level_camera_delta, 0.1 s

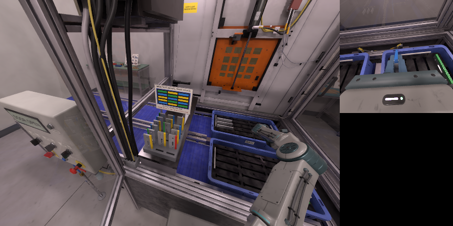R 764 629 466, 82 50 -30, -35 1 -94, 9. Base. Head 16 35. Camera 1615, 0 58 81, 100 0 0

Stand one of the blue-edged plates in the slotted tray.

R501509501499499499491 B500500500 E500500
